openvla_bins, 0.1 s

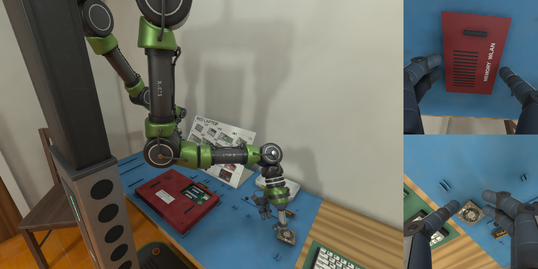R 241 301 659, 0 91 41, -31 -39 87, 30, tips 0 -24 145, 12 23 146, -12 23 147. L -199 74 1327, 0 91 41, -67 30 -68, 80, tips 0 49 146, 12 -48 147, -12 -48 147. Base. Camera 652, 0 -91 -41

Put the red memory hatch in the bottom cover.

128 128 128 128 128 128 60 128 128 128 128 128 128 128 128 128 128 131 129 128 128 128 162 128 128 128 128 128 128 128 128 128 128 128 128
